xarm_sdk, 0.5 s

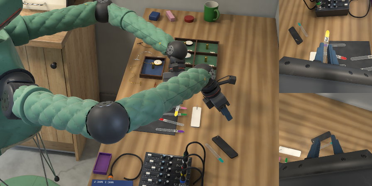R 757 -584 191, 44 -24 -86, -19 -97 18, 33. L 674 -374 131, -30 -61 -73, -69 67 -28, 12. Camera -141 -1602 1353, 36 69 -63, 89 -46 0
right.set_servo_cartesian([756.6, -584.2, 190.6, 168.5, -28.1, -5.6])
right.set_gripper_position(254)
left.set_servo_cartesian([674.3, -373.7, 131.4, -159.2, -38.5, -147.5])
left.set_gripper_position(91)

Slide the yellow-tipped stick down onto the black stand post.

right.set_servo_cartesian([759.2, -576.8, 210.7, 163.3, -30.5, 26.3])
right.set_gripper_position(277)
left.set_servo_cartesian([778.7, -452.2, 153.9, -148.4, -34.1, -144.2])
left.set_gripper_position(0)
